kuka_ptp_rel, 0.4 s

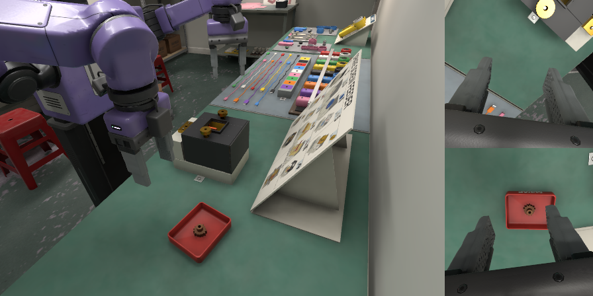R joints 148 51 36 110 -32 -92 67, 465 -270 963, 0 0 -100, 0 100 0, 60. L joints 109 32 93 100 -29 -124 -127, 455 77 1016, 0 1 -100, -87 -48 0, 60. Torso joints 660. Base. Camera 729 -513 1244, -37 71 -60, 90 43 -5

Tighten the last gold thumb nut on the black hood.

END
